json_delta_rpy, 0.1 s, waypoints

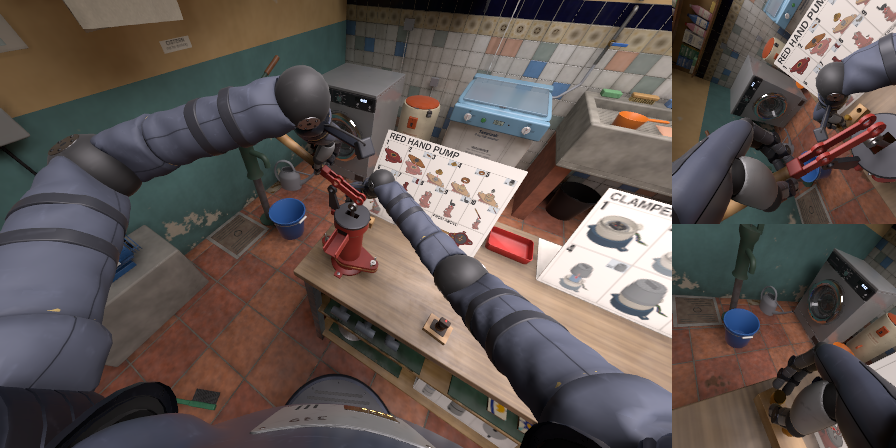R 706 -4 55, -5 16 -99, 96 29 0, 17, tips 15 30 124, 24 62 126, 7 62 126, -10 41 66, -22 39 59. L 557 75 334, 14 29 -95, -90 43 0, 12, tips 15 -33 124, 24 -60 125, 6 -60 125, -10 -43 56, -22 -41 51. Base. Head 5 50. Camera 128 6 643, 64 5 -77, 8 -100 0

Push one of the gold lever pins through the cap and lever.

{"right": {"position": {"x": -0.2, "y": -0.3, "z": 0.6}, "grip": 0.11, "thumb": {"thumb_x": -0.1, "thumb_y": 1.9, "thumb_z": 0.0}, "index": {"index_x": 0.0, "index_y": -4.3, "index_z": -0.1}, "middle": {"middle_x": 0.0, "middle_y": -4.2, "middle_z": -0.1}, "ring": {"ring_x": -0.2, "ring_y": -0.1, "ring_z": -0.6}, "little": {"little_x": 0.2, "little_y": 0.0, "little_z": 0.0}}, "left": {"position": {"x": -0.3, "y": -0.2, "z": 0.8}, "grip": 0.00, "thumb": {"thumb_x": 2.4, "thumb_y": -23.0, "thumb_z": -8.3}, "index": {"index_x": -1.9, "index_y": 11.5, "index_z": -4.4}, "middle": {"middle_x": -0.9, "middle_y": 10.8, "middle_z": -5.1}, "ring": {"ring_x": 0.2, "ring_y": 0.2, "ring_z": 0.1}, "little": {"little_x": 0.6, "little_y": 0.5, "little_z": 0.5}}, "head": {"pan": 0.1, "tilt": 0.0}}
